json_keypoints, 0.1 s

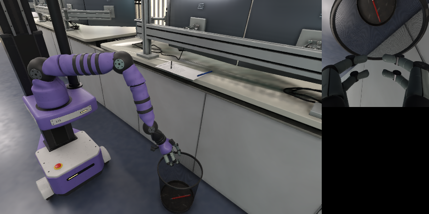R 582 376 368, 47 34 -81, -60 80 0, 28, tips 18 -22 131, 18 22 131, -18 22 131, -18 -22 131. Camera 994 -169 1129, -60 60 -53, 70 71 1
{"arm": {"points": [525.7, 334.4, 466.0, 596.3, 356.5, 368.5, 567.6, 395.0, 368.3], "thumb": [18.4, -22.4, 130.9], "index": [18.4, 21.7, 130.9], "middle": [-18.4, 21.6, 130.9], "ring": [-18.4, -21.6, 130.9]}}

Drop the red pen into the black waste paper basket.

{"arm": {"points": [516.1, 327.3, 503.7, 590.1, 344.6, 406.1, 554.3, 392.7, 405.9], "thumb": [18.4, -28.0, 130.8], "index": [18.4, 28.2, 130.1], "middle": [-18.4, 28.4, 130.2], "ring": [-18.4, -28.5, 130.2]}}
